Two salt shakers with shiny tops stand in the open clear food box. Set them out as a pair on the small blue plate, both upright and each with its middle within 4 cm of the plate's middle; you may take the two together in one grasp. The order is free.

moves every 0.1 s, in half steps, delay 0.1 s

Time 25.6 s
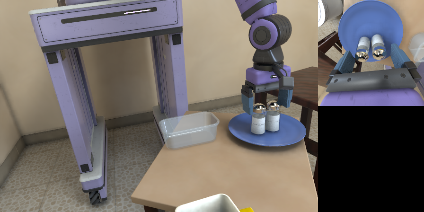C524 R563575401501600500401501483094e521440445

R499420502
R499430502
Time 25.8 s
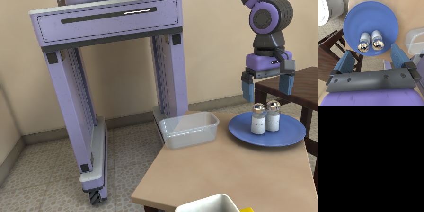C524 R563566401501600500401501483094e521431445

R499450502
R497476500
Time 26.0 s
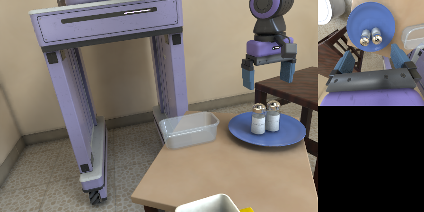C524 R563559401501600500401501483094e520424446

hold
hold
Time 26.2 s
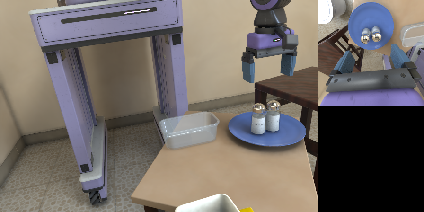C524 R563556401501600500401501483094e520422446

hold
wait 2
R500498503
